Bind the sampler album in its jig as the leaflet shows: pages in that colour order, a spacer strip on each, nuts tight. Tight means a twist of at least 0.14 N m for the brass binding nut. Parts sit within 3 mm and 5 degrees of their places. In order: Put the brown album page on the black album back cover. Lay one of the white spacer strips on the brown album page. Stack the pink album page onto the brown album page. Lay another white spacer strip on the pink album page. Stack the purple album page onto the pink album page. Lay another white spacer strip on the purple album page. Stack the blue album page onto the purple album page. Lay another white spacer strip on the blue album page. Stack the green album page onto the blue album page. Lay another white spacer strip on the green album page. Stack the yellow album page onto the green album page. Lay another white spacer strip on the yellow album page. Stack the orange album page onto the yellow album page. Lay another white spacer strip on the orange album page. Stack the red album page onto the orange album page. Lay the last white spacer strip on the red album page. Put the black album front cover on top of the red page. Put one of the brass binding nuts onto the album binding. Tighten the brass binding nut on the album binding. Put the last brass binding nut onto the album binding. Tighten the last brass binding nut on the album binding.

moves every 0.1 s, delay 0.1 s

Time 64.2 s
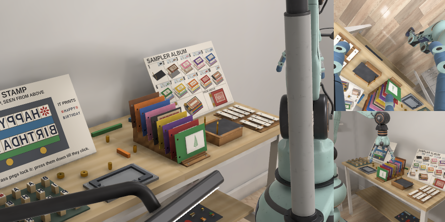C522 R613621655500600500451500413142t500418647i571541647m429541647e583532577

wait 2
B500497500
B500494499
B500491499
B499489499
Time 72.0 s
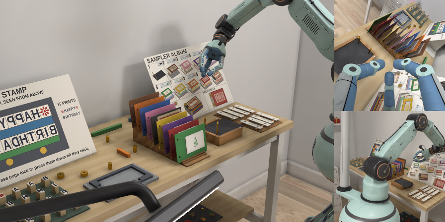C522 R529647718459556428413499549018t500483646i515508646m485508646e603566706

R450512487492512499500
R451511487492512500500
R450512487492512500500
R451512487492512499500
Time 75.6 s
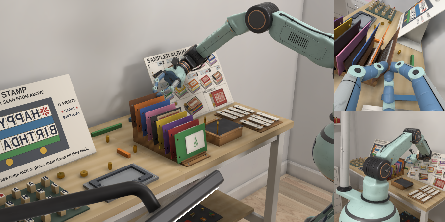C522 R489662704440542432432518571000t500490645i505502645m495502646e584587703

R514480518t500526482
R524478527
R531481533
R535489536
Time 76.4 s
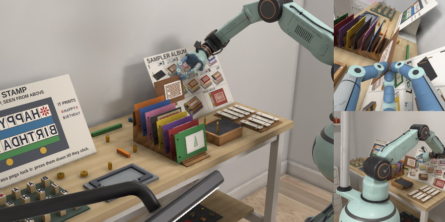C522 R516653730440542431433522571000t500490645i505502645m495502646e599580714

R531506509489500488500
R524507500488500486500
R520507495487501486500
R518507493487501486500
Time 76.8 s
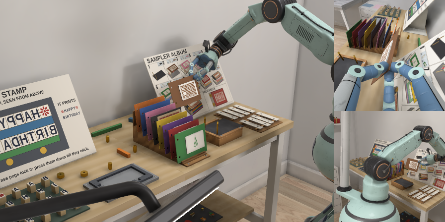C522 R526656730447540425440545566000t500490645i505502645m495502646e602582718

R518507493488500487500
R518507493488500487500
R517508493488501487500
R517509493487501487500
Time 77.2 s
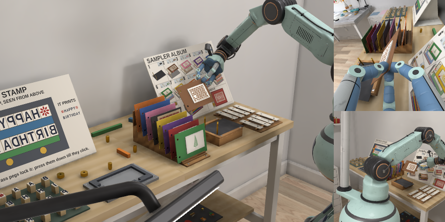C522 R534659727453535419452567557000t500490645i505502645m495502646e602584720

R518510493487501487500
R518511493488500487500
R517511493488500486500
R517512493487501486500
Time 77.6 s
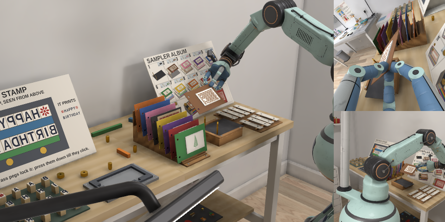C522 R542663723459528413469585542000t500490645i505502645m495502646e603588722

R518513492487501487500
R518514492488501487500
R517513493488500487500
R518514493488500487500
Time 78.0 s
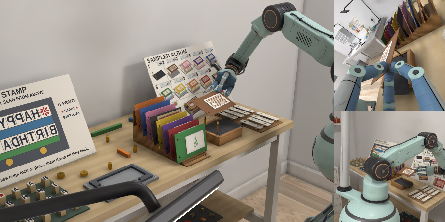C522 R550669720462519409488596525000t500490645i505502645m495502646e604593725

R517513493488501488500
R515512494490501489500
R511509495492500491500
R507505497495500494500
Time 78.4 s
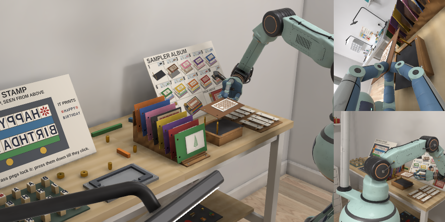C522 R557674717464511407505599510000t500490645i505502645m495502646e605598727

R504503499
hold
R500500500499500500500
hold
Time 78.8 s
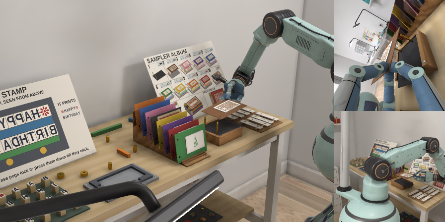C522 R558675717464509407507599507000t500490645i505502645m495502646e605599728

R500500500500500500500
R498502498
R496505496500499500500
R495506496
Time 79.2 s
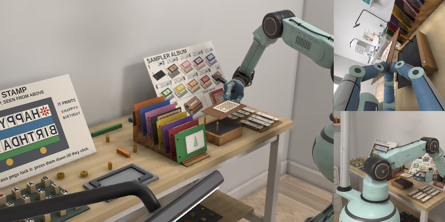C522 R557676716464509407507599507000t500490645i505502645m495502646e604600728

R495507496
R497507497500500499500
R499506498
R499506500
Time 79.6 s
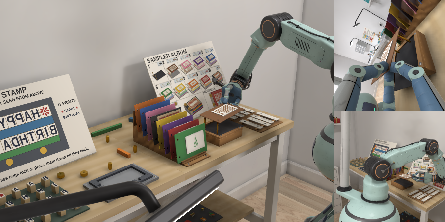C522 R556678715465510407508599507000t500490645i505502645m495502646e603602727

R499507500
R500506500
hold
hold
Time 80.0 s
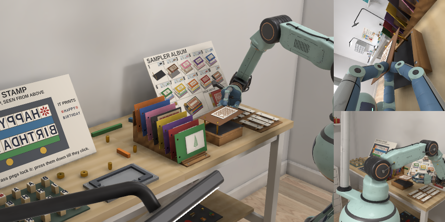C522 R556681715465510407508599507000t500490645i505502646m495502646e603604728

R500500500
hold
R500504500501500499500
R500511499502500497500
R499515499503500496500
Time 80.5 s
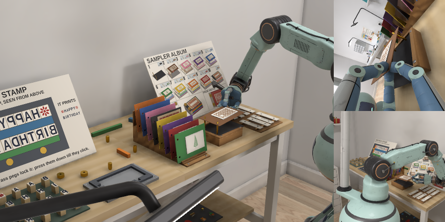C522 R556683714465512407510599509000t500491645i505502646m495502646e603605728

R499517499504500496500
R499513499503500497500t500514493i482490487m518490487
Rt500499500i499500500m500499500
R500501500t500497500i501501500m498500500
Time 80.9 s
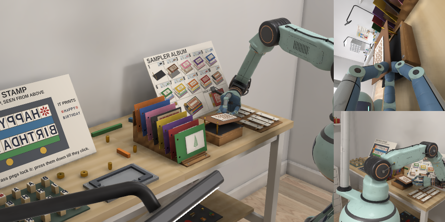C522 R555688714466516408514598512000t500490645i506503646m495504646e602607728

R500500500501500500500t500496500i503501499m496501499
Rt500492500i508504499m492504499
Rt500491501m491504500
Rt500494501i506504501
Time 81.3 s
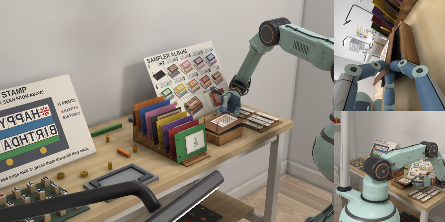C522 R555688714466517408514598513015t500482645i512506646m488507646e602607728

Rt500500501
hold
Ri501501500
Rt500501500
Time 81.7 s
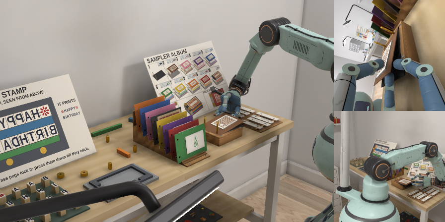C522 R555688714466517408514598513020t500482646i515509646m485509646e602607728

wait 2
R502500506
R505500512t500494500i506503500m494503500
R509497516502499500500t500482500i516509500m484509500
R513492518505498499500t500471500i525515500m475515500
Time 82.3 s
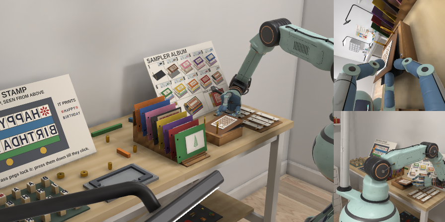C522 R557688718466518408514598514026t500478646i518510646m482510646e604608729

R518486516510496499500t500465500i531518500m469518500
R522483512515494499500t500463500i533520500m467519500
R523487510517493499500t500476500i525514500m475514500
R522493508517492499500t500486499
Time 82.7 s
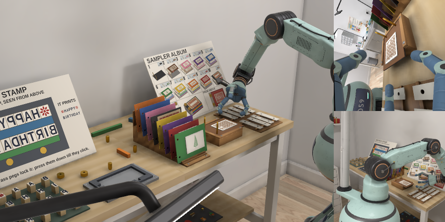C522 R565683724472534410514594532111t500435647i554532648m446531648e609594728

R520498508517492498500
R520500508517492498500i502501499
R520501507517493499500
R520502506517493499500
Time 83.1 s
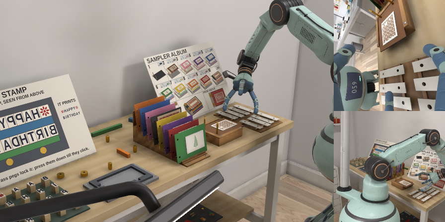C522 R576683728483559421510581558130t500427646i563536647m437536647e611581724

R519502506517493498500
R519502506518492498500
R519502506518492498500
R520502506517493498500
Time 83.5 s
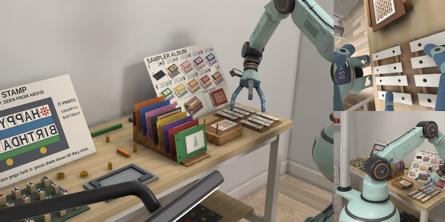C522 R584684731492576436504565576130t500427646i564536646m437536647e614570718

R520502506517493499500
R520502506517493499500
R520502506517493498500
R520503506517493498500
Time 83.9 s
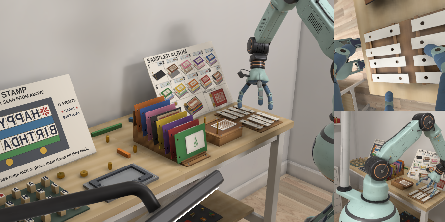C522 R594686735499591459496541591130t500427646i564536646m437536647e617560711

R520503506517493498500
R520503506517493498500
R520503505517493498500
R520503505517493498500
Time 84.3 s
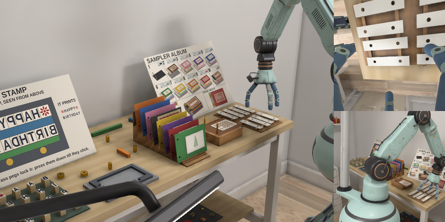C522 R602688738504598481487520597130t500427646i564536646m437536647e620553705

R518503505516494499500
R515502505513495499500
R511502503509496499500
R505501501505498499500
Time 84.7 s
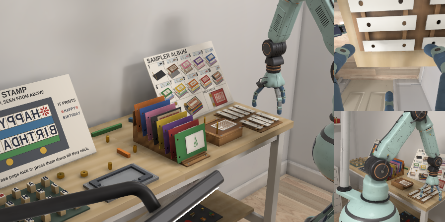C522 R610689741506600503479499598130t500427646i564536646m437536647e622549701

R502500500
R501500500501500500500
hold
R500500500
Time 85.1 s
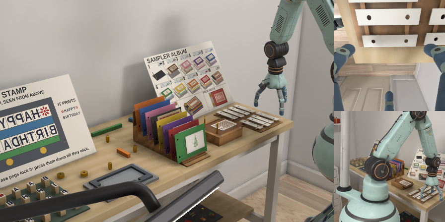C522 R611689741506600506478495597130t500427646i564536646m437536647e622549700

R501502501
R505509505499499499500
R509517509
R507518508500499500500
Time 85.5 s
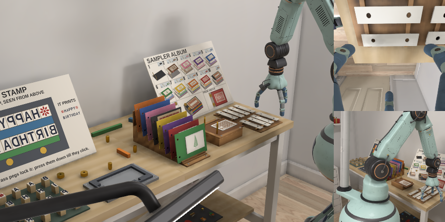C522 R612692742507600505477497597130t500427646i564536646m437536647e621551704

R502515503
R497508496
R494503493
R493501492
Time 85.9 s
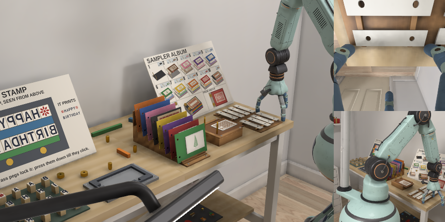C522 R612697742507600506476496597130t500427646i563537646m437536647e620554706

R493501493t500507500i495497500m503498499
R494501495
Ri496496500m504498499
R499501499m504498500
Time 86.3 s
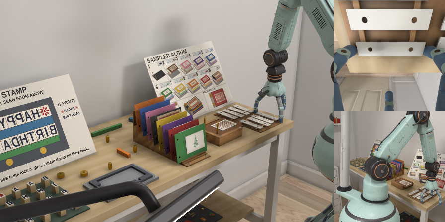C522 R610697740507600506476496597122t500432646i559536646m440534646e618554705

hold
Rt500500501i495495501m504498501
Rt500500501i494494502m504498501
R500500500t500502501i493494502m505497501
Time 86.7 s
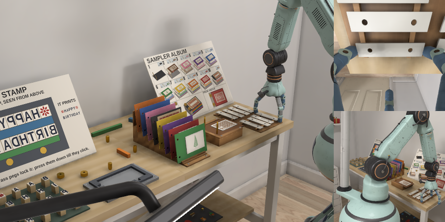C522 R610697740506600505476496597118t500433647i558536646m444532647e618554705

R500495500t500503500
R500486499t500504500
R497470497i496496500m502499500
R492458493t500503501i498496500m501500500
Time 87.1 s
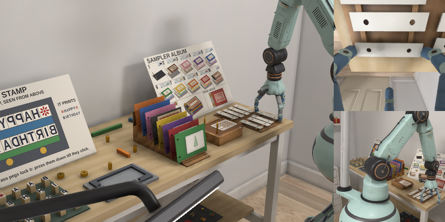C522 R609690739507600506476496597113t500432647i556535647m448530647e620549700

R482460485i499496500m499501500
R473470478t500502500
R466482474i499496500m498501499
R462493471t500501500i499497500m498501499
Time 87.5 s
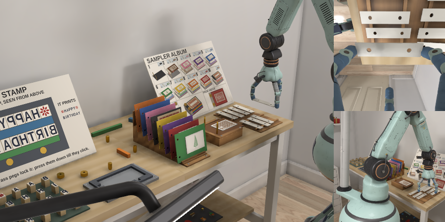C522 R600677732507600506476496597115t500431647i557534646m447531647e622541687

R460498470
R460499469m498501500
R460500468
R459500469
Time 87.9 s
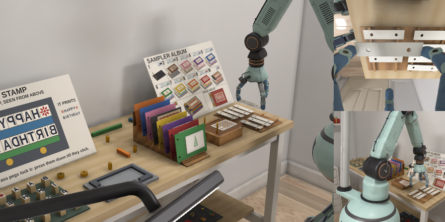C522 R583676719507600506476496597117t500431646i558534646m445532647e615542681

R459500469
R460500469i499498501
R460499469
R461499470
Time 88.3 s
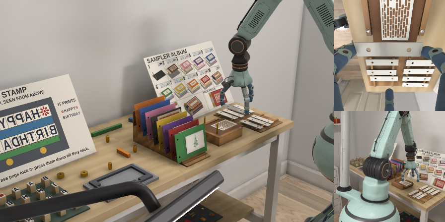C522 R562675703508600506476496597118t500431646i558534646m445532647e607544676

R464500473t500503500i497498500m501500500
R470500477t500505501i495497501m503498501
R480500484t500505501i495497501
R488500491i495496501m503498500
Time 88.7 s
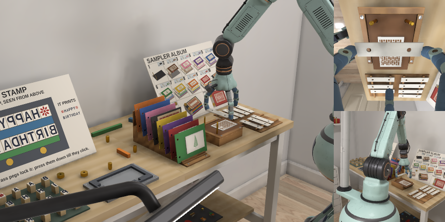C522 R549675693507600506476496597115t500432647i557535647m447531647e601547672

R495500496t500503500i497495500
R499500499500500501500t500502500m500500499
Ri498496500m498501500
hold
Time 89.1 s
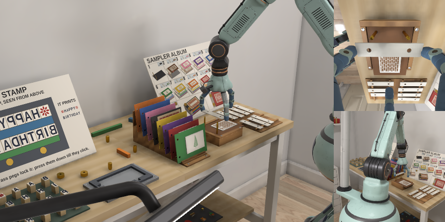C522 R548675692507600506476496597114t500431646i557534646m448530647e600548672

R500501500t500502501i498497501m498501500
R497502498
R494504496
R494506495t500502500i498497500
